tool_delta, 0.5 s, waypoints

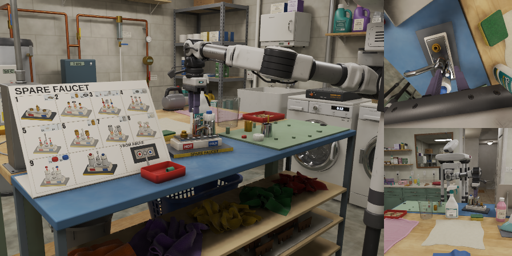R 9 198 1254, 0 100 0, -42 0 91, 30. Base. Camera 1208, 0 21 98, 100 -1 0

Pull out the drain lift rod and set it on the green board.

R500500496500500499470 B500500500
